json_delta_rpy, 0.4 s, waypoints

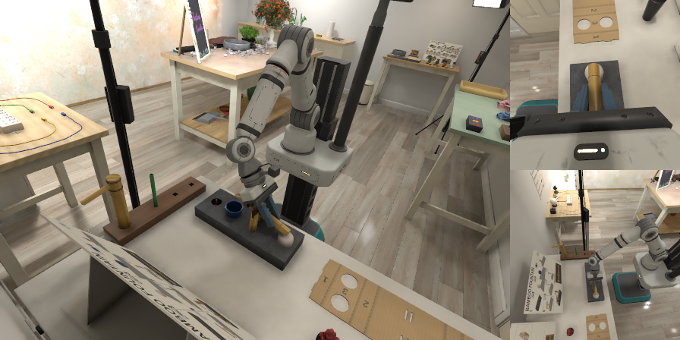R 595 195 98, -1 61 -79, 100 2 1, 23. Base. Camera 1109 433 647, -70 -44 -56, -58 81 10

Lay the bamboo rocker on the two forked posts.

{"arm": {"position": {"x": 0.2, "y": 0.1, "z": -1.2}, "rotation": {"roll": 0.1, "pitch": 0.0, "yaw": 0.0}, "grip": 0.32}, "base": {"forward": 0.1, "left": 0.0, "turn_left": 0.0}}
